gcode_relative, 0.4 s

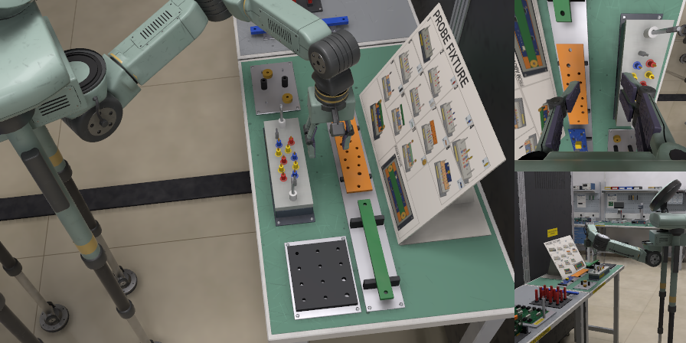R 640 -285 924, -1 0 -100, -93 37 1, 59. Camera 201 -952 1918, 23 55 -81, 89 -45 -6

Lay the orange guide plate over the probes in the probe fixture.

G91 G1 X64.7 Y23.6 Z-53.3 A0.0 B0.0 C0.0 S77.1
